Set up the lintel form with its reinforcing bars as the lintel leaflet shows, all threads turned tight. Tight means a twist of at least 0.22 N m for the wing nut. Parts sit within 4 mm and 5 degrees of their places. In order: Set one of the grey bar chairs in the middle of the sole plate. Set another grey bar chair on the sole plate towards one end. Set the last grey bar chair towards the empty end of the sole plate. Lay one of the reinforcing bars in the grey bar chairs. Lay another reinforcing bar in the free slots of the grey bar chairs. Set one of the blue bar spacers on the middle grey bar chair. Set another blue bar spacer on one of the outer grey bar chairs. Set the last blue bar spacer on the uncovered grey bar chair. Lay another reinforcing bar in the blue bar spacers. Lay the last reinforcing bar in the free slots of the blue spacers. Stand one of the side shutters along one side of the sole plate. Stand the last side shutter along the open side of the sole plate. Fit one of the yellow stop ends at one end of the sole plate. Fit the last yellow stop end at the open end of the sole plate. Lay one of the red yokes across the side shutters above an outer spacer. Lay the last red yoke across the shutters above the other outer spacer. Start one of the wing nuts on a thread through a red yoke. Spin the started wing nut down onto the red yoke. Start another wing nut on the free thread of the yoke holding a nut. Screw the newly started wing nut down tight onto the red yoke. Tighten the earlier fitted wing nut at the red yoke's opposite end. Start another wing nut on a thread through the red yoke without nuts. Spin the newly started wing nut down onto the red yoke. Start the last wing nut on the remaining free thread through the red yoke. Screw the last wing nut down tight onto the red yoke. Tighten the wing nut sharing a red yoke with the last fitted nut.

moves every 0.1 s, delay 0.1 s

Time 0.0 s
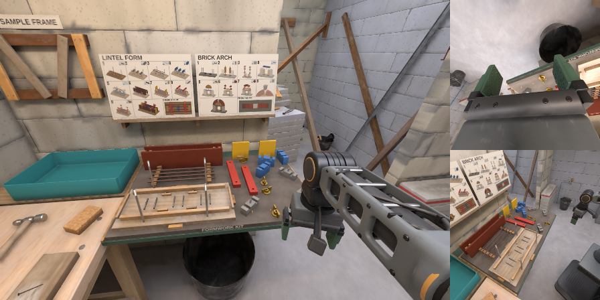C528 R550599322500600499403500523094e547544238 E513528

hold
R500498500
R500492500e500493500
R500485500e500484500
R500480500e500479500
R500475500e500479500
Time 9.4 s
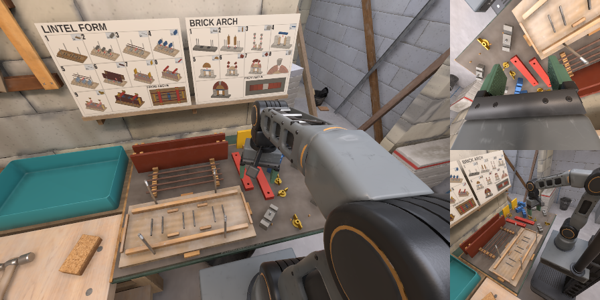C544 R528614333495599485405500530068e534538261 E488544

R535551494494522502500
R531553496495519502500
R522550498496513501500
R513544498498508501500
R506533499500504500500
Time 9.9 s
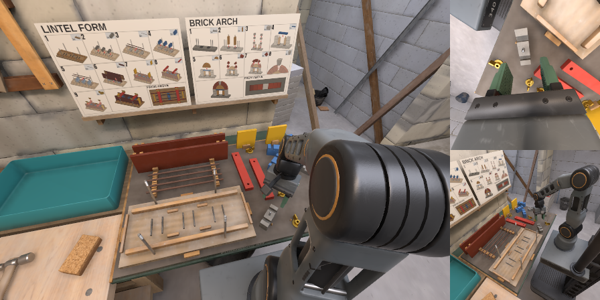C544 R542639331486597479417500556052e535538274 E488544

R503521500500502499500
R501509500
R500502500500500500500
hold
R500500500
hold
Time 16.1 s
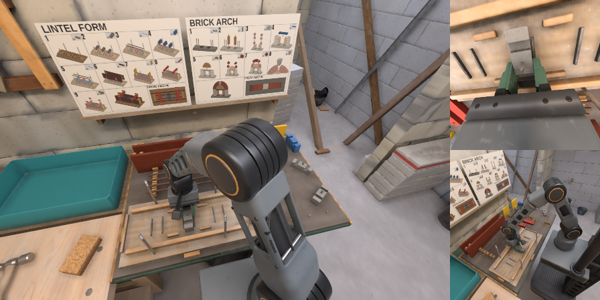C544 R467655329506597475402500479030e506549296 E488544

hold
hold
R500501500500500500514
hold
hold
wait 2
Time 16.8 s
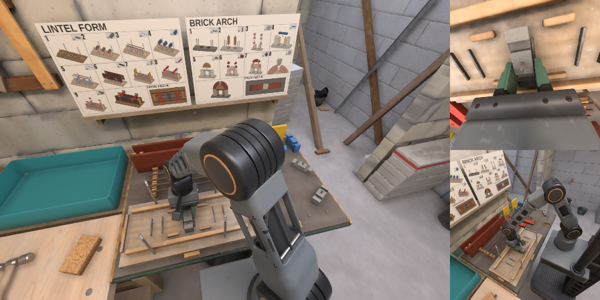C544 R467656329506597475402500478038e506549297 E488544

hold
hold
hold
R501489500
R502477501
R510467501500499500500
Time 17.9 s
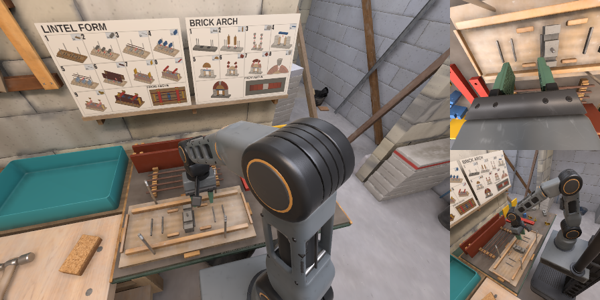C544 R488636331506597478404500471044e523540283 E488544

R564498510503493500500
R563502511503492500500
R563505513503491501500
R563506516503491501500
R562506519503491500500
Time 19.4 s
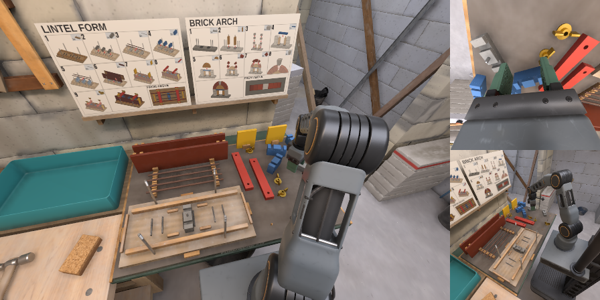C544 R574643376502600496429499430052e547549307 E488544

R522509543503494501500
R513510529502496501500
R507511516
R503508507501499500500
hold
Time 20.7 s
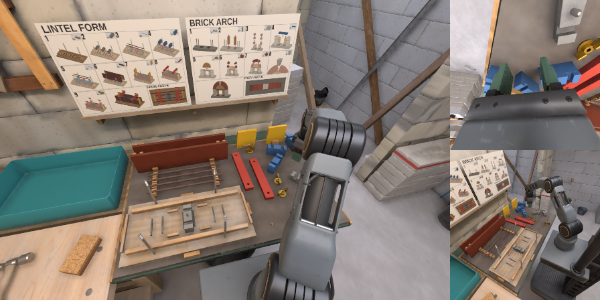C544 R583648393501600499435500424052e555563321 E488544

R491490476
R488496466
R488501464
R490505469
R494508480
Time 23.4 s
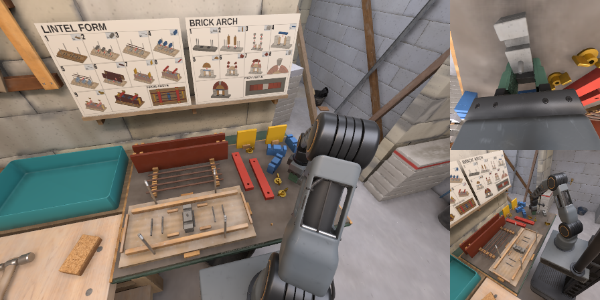C544 R577661373500600499434499425030e552556314 E488544

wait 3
R497490499500501500500
R491480496500502500500
R475476490500505500500
R459477483500509500500
R449480479500511500500
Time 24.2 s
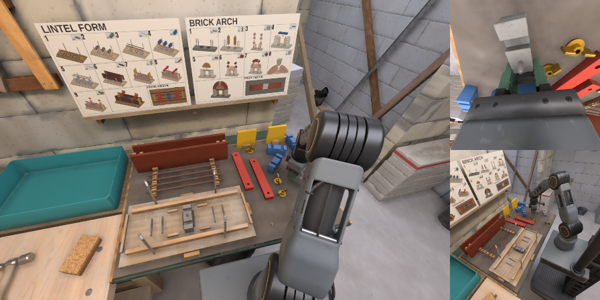C544 R571655371500600500431500428030e549552309 E488544

R445483477499512501500
R442484476499513501500
R442485476500513500500
R442485475500512500500
R442484475499512501500
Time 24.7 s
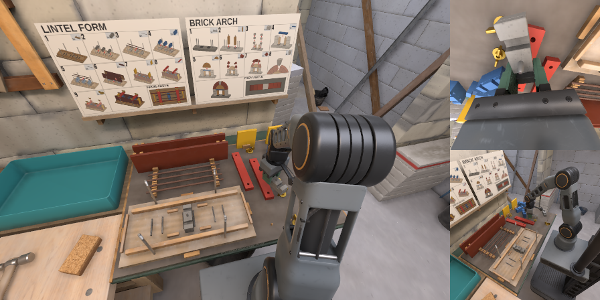C544 R538645358500600500415500447030e534541290 E488544

R443484476499512501500
R442485476500513500500
R441486475500513500500
R443488477499512501500
R451498479499511501500
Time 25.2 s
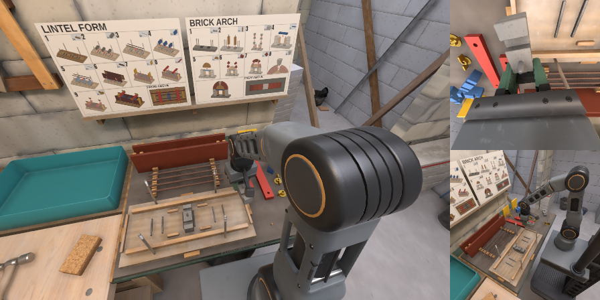C544 R507637345501600500405501468030e530538278 E488544

R460511483499509501500
R476525490500505501500
R490533496
R497529499
R499520500
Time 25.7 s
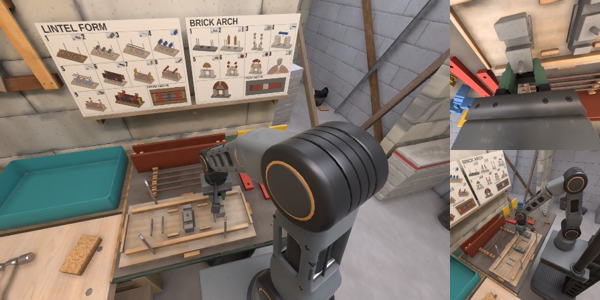C544 R493647338500600500402500479030e523540285 E488544

R500510500
hold
hold
hold
R500499500499501500500
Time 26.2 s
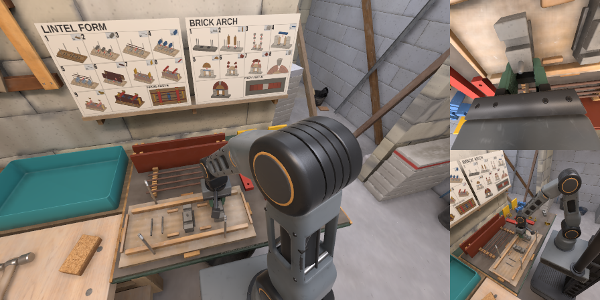C544 R493651338500600500402500479030e522541287 E488544

hold
hold
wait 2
R501504499500499500500
R502509498
R501510499500499500500
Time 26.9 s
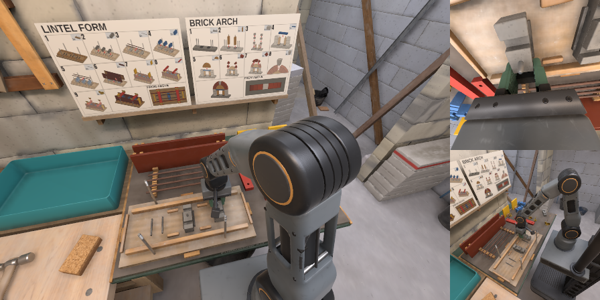C544 R493652338500600500402500479030e522541287 E488544

R501509499
R500508499
R500507500
R500504500
hold
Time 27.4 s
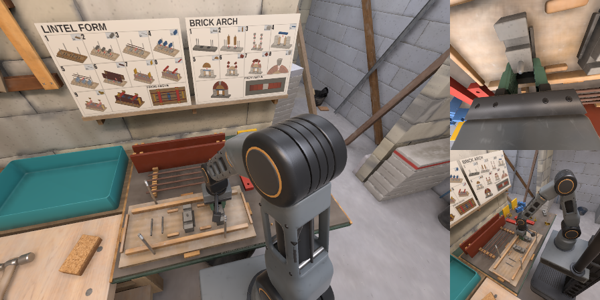C544 R493657338500600500402500478030e520542290 E488544

hold
R501501500500500500510
R500501500500500500509
hold
hold
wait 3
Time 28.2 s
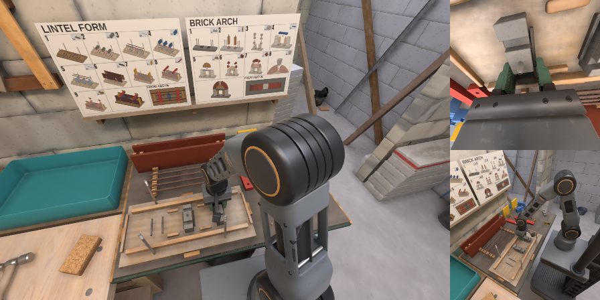C544 R493657338500600500402500478039e520542291 E488544

hold
R500490500
R500478500
R500465500
R502457500
R511460502500503500500
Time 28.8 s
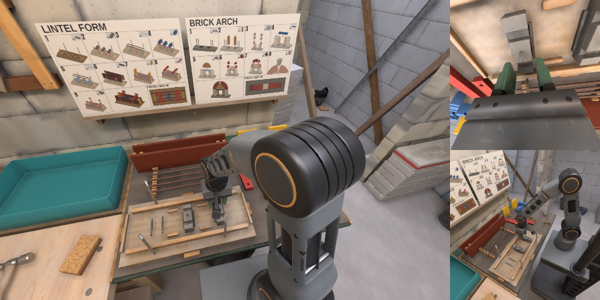C544 R493646338500600500402500478039e526539281 E488544

R523469504500506500500
R539482507500510499500
R552494509500514499513
R559502510500516500500
R560505511500517500500
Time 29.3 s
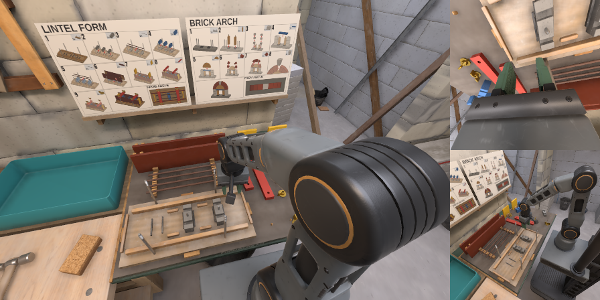C544 R512634341500600500400500496040e533538273 E488544

R561507510500517499500
R561508510500516499500
R561507510500516499500
R562507511500517499500
R561507511500516499500
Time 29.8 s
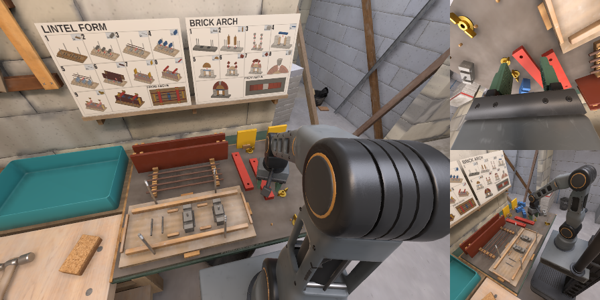C544 R542637346499600500403499524052e535538277 E488544

R560508510500516499500
R561508510500517499500
R561508511500517499500
R561508511500516499500
R559508510500515499500
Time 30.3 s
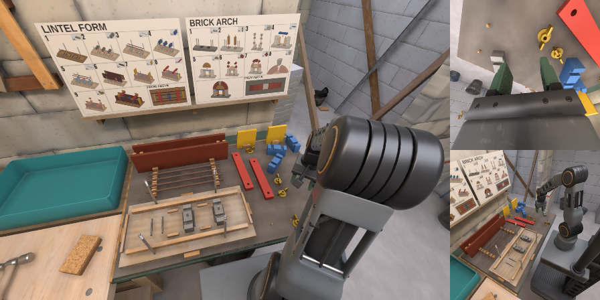C544 R575641351499600500415500553052e545542289 E488544

R553508509500514499500
R543509507500512499500
R527510505500508499500
R514511503500504499500
R506508502
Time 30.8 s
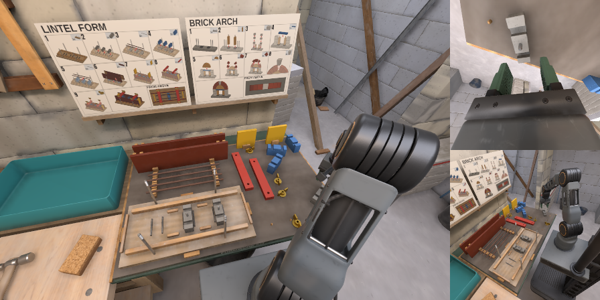C544 R599645355500600499429500571052e557548299 E488544

hold
R500500500
hold
hold
hold
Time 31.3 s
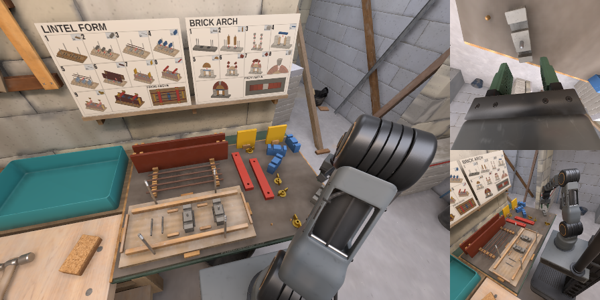C544 R601647355501600500430501571052e558549300 E488544

R499509500
R499518499
R499525499
R500526499
R500522499
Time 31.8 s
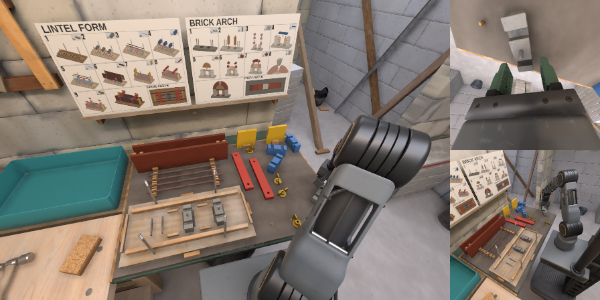C544 R600657355500600499430501571052e561552304 E488544

R500516500
R500508500
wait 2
R500500500500500500460
R500500500500500500460
R500500500500500500460
hold
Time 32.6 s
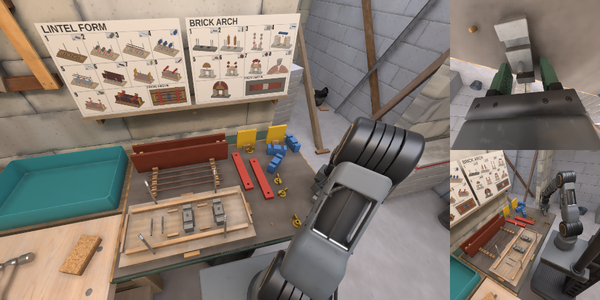C544 R600661355501600500430501571052e563554306 E488544

hold
R500500500500500500460
R500500500500500500466
hold
hold
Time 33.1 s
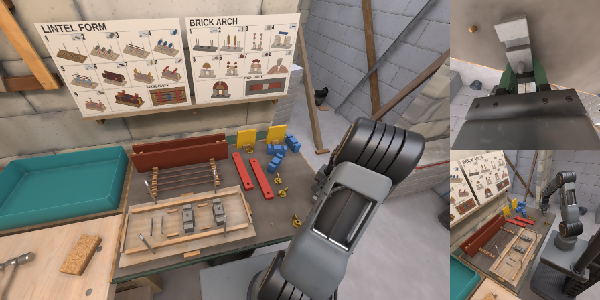C544 R600661355500600500430501571030e563554306 E488544

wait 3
R499489500
R495477499
R483469497500497500500
R469467494500494500500
R455474492499492500500
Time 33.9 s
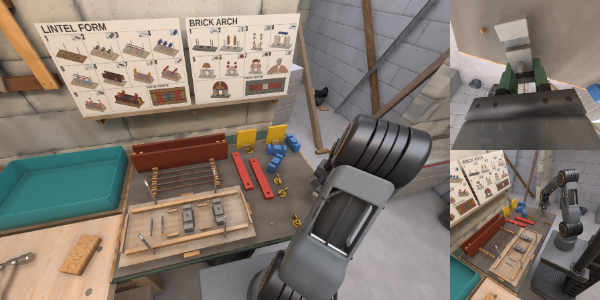C544 R593650354501600500427501568030e555547299 E488544

R445483490499490501500
R441490489500489501500
R440493489500489501500
R440494489500489501500
R440494489500490501500
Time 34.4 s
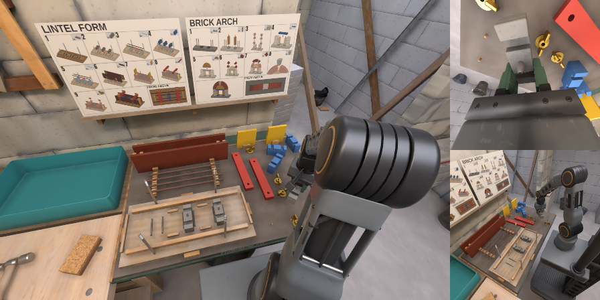C544 R562643348501600500415501552030e540540286 E488544

R440494489500490501500
R439495489499489501500
R439495489499489501500
R439494489500489501500
R440494489500489501500
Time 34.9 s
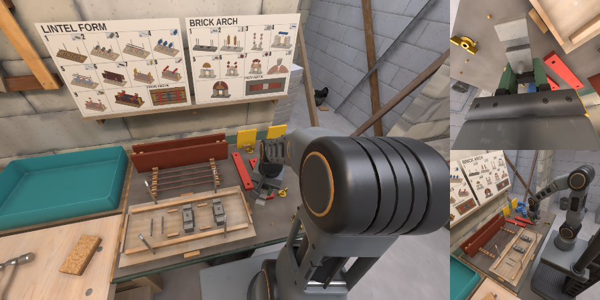C544 R529640342501600500406501534030e533538276 E488544

R439495489500489501500
R439495489499489501500
R439494489499489501500
R440494489500489501500
R439494489500489501500
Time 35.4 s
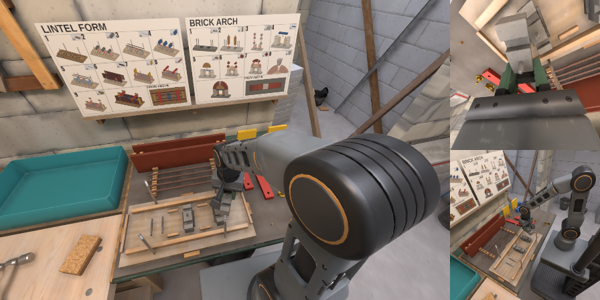C544 R500638337501600500401501516030e530538275 E488544

R439495489499489501500
R439495490499489501500
R439494490500489501500
R439494489500489501500
R438496489500489501500
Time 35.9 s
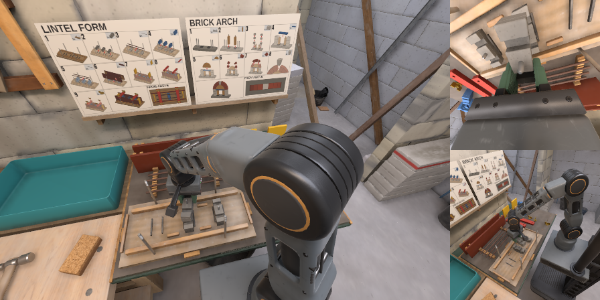C544 R467635331501600501400501495030e520540281 E488544

R440500489499490500500
R448509490499491500500
R460519493500493501500
R477529496500496501500
R490535499
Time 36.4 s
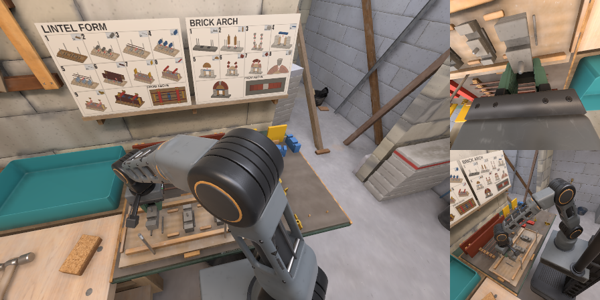C544 R440642326501600500402501479030e501548287 E488544

R497530501
R500519500
R501509500
hold
hold
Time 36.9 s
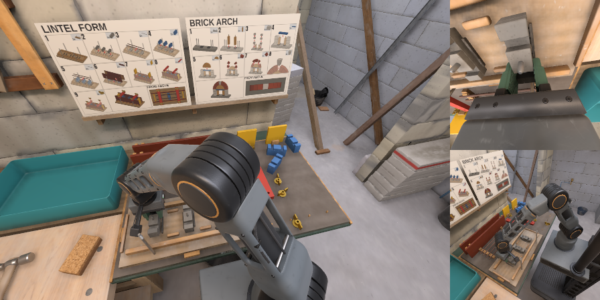C544 R439651326500600500402500479030e497551290 E488544

hold
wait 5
R500504500500499500500
R500509499
R500510499
R500508500
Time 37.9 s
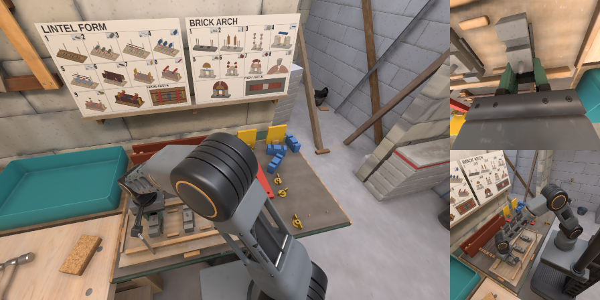C544 R439654326500600500402500478030e496552290 E488544

R500507500
R501506500
R501504500
hold
hold
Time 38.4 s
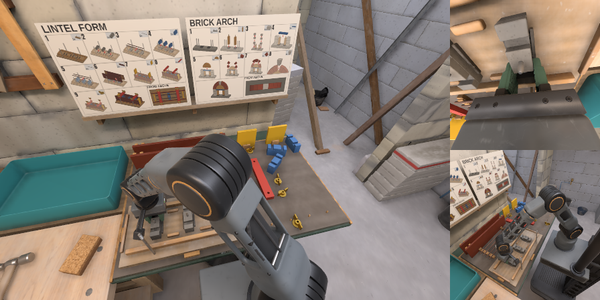C544 R439657326500600500402500478030e494553291 E488544

R500501500500500500510
R500501500500500500509
hold
hold
hold
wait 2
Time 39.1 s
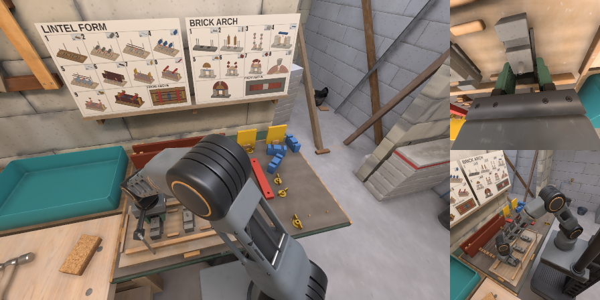C544 R439657326500600500402500478039e494553291 E488544

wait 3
R500490500
R500478500500499500500
R501464501500498500500
R501453503500496500500
R502448506500492500500
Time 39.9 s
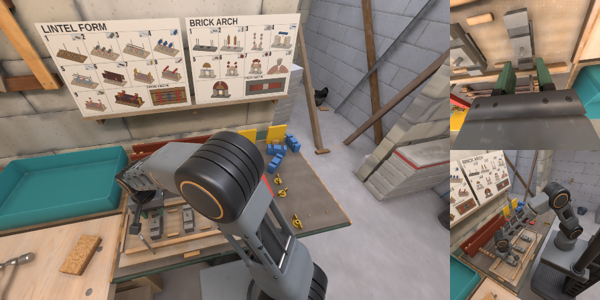C544 R439645327500600501403500476039e498550289 E488544

R503448510500487500500
R504455514499482499500
R505463517499477499482
R505472521500472500500
R507480526500467500500
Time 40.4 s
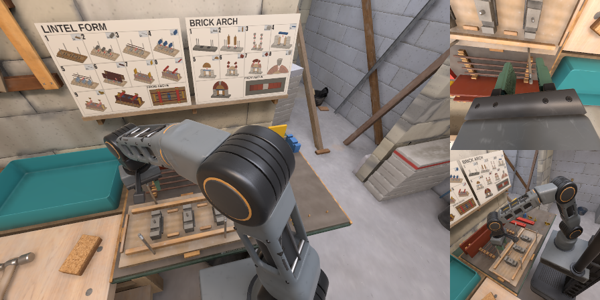C544 R442619335500600500419500441036e507545287 E488544

R508489530500461500500
R509497532500457500500
R509506531501458500500
R509514529501461500500
R507523525500466500500
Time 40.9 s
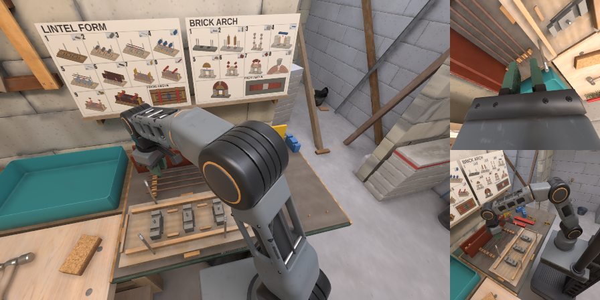C544 R446618350500600500474500403021e506547292 E488544

R506530520500472500500
R505538516501478500500
R504543512501483500500
R503544507500489500500
R501540504500495500500
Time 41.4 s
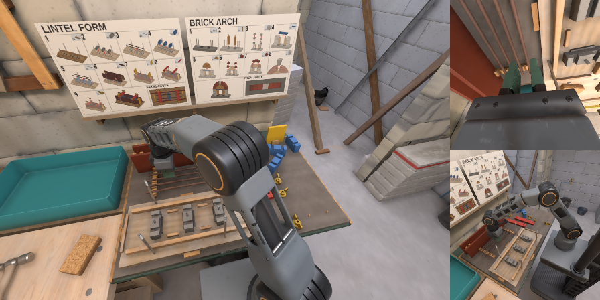C544 R449638359500600499519499402021e502553301 E488544

R501530502501498500500
R500518501
R500508500500500500500
hold
hold
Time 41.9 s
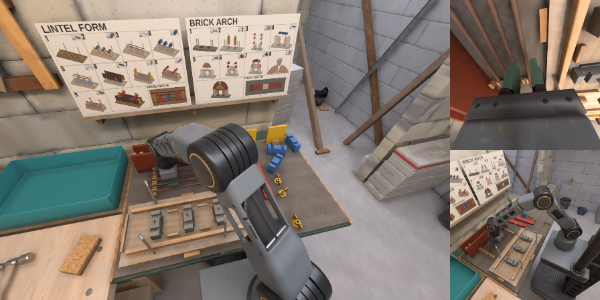C544 R449650360500600500522500402021e498558305 E488544

hold
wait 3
R501507500
R502516500
R502521500
R500522500
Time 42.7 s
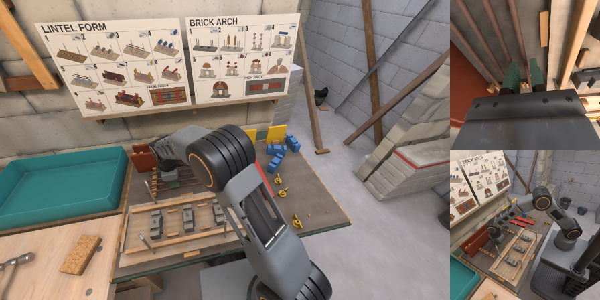C544 R450655360500600500522500402021e497559307 E488544

R500519500
R500513500
R501506500
hold
R500500500
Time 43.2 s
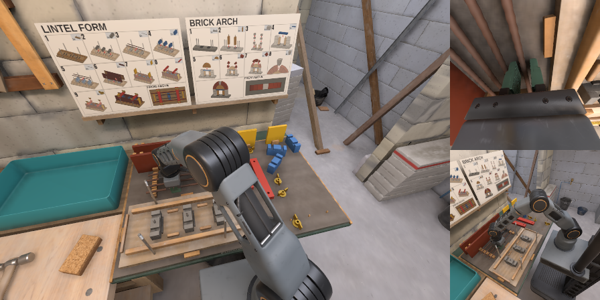C544 R450661360500600500522500402021e495562309 E488544

R500500500500501500479
hold
hold
hold
hold
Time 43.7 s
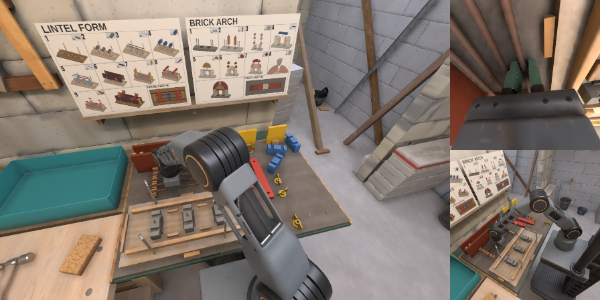C544 R450661360500600500521500402010e495562309 E488544

hold
hold
hold
R500489500
R500476499
R500459499
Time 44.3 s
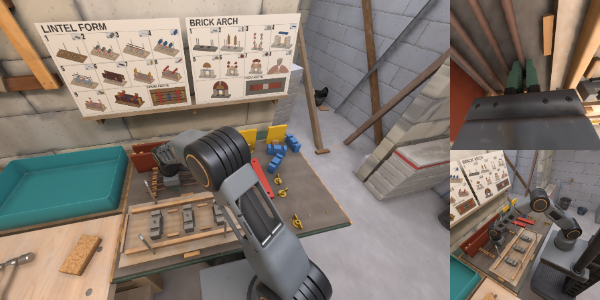C544 R450657360500600500521500402009e497560307 E488544

R500447497
R501440494500499499500
R502438490
R503443483
R505451476
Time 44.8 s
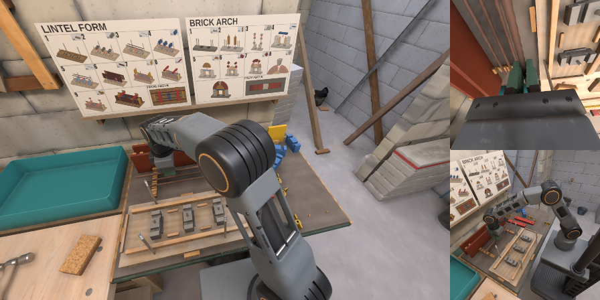C544 R450629356501600500521500402009e504551299 E488544

R507467467
R509484461
R509504460
R509522463
R507541470
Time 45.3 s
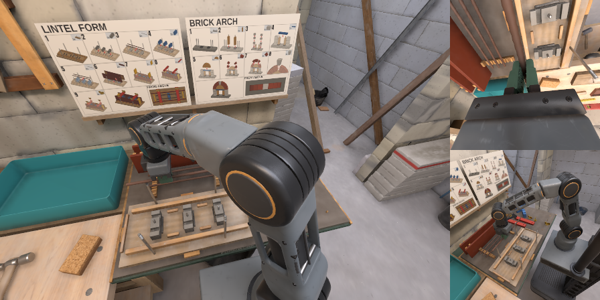C544 R455621335501600500522500402009e515542283 E488544

R505552479
R503552488
R502545494
R501532498
R500520500
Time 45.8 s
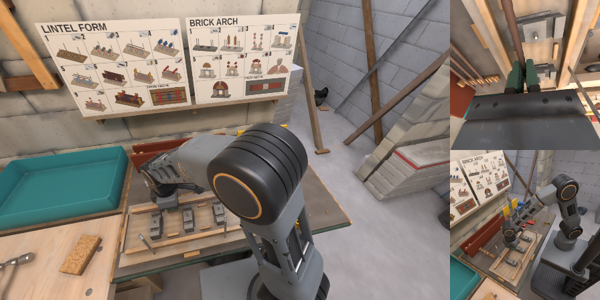C544 R456647329501600500522500402009e508545287 E488544

R501509500
hold
hold
R500499500
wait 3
R500505500
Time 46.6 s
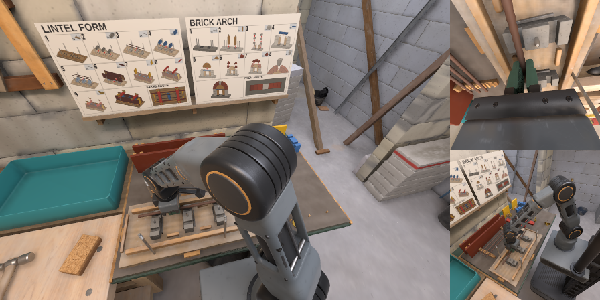C544 R456649329501600500522500402009e507545288 E488544

R501510500
R501511501
R500509501
R500508500
R500508500
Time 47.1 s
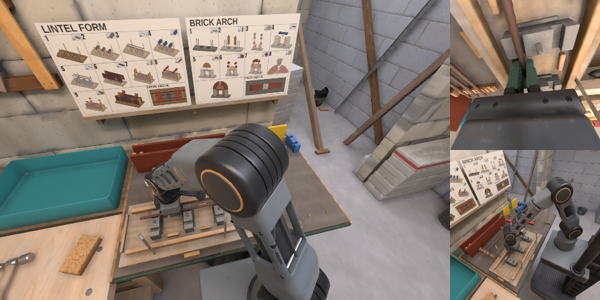C544 R456654329501600500522499402009e505547290 E488544

R500505500
hold
hold
R501502500500500500512
hold
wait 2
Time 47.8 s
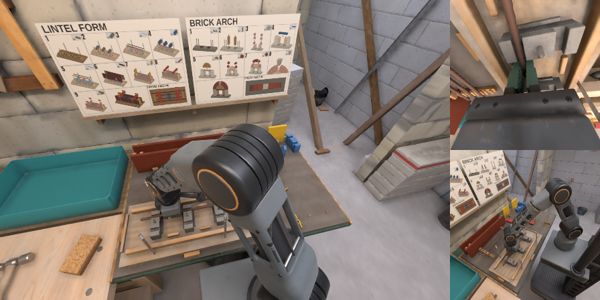C544 R456656329501600500522500402009e504547290 E488544

hold
hold
hold
hold
R499491500
R499483502
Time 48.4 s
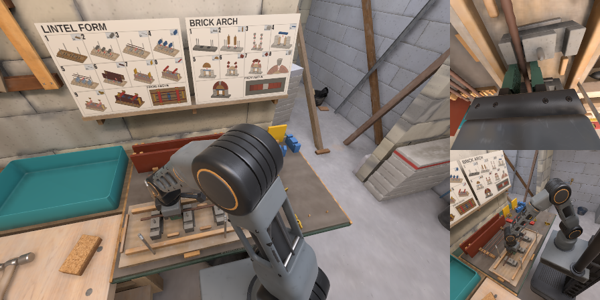C544 R457656329501600500522500402021e504547290 E488544

R498481511
R495483524
R491490538
R489495549
R488498553
